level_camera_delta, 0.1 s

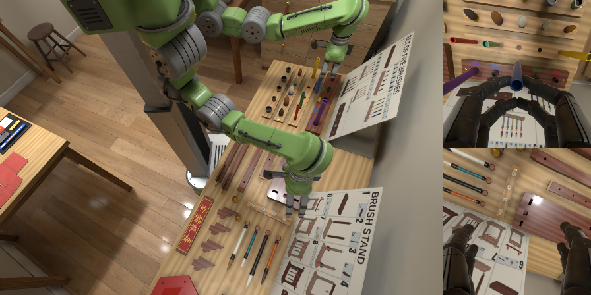R 118 689 211, 0 100 0, 7 0 100, 126, tips 18 -74 147, 18 74 147, -18 74 147, -18 -74 147. L 328 698 689, -1 100 0, 37 0 93, 10, tips 19 12 145, 18 -14 145, -18 -4 141, -18 5 141. Base. Camera 866, -13 87 48, 99 15 0

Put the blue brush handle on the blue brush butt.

R500500500500500500500i500500500m500500500r500500500 L505497450500507500490t500468480i500545467m500532475r500467476 B500500500
